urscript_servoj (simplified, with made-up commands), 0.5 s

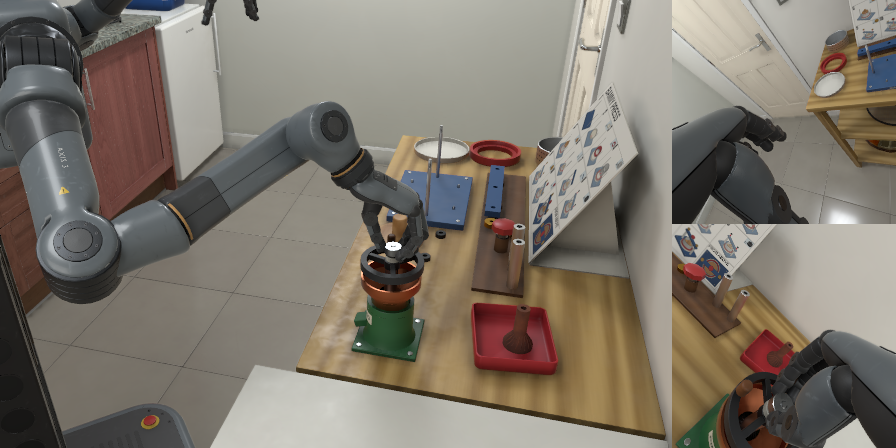R joints -10 56 8 120 31 -77 49, 494 -479 183, 2 0 -100, 86 -52 2, 17, tips 17 29 123, 25 61 124, 6 64 125, -13 57 121. L joints 26 64 1 129 60 -99 41, 526 303 375, 0 0 -100, -100 0 0, 96, tips 17 13 122, 29 -106 123, 6 -107 125, -18 -107 121. Torso joints 751. Camera 26 -1182 705, 40 77 -50, 88 -47 -1
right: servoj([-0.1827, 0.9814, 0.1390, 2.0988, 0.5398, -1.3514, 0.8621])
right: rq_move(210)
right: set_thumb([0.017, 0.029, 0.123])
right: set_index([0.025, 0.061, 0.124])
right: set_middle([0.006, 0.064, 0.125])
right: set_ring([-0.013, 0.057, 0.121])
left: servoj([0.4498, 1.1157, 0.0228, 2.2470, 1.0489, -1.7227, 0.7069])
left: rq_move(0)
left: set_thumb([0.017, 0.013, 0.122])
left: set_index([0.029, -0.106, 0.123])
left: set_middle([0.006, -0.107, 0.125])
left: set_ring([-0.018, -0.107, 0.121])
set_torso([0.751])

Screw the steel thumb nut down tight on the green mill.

right: servoj([0.0286, 0.8857, -0.0277, 2.0166, 0.2681, -1.7686, 1.3927])
right: rq_move(250)
right: set_thumb([0.019, 0.049, 0.117])
right: set_index([0.024, 0.049, 0.120])
right: set_middle([0.006, 0.056, 0.122])
right: set_ring([-0.014, 0.057, 0.121])
left: servoj([0.4498, 1.1160, 0.0239, 2.2514, 1.0496, -1.7250, 0.7099])
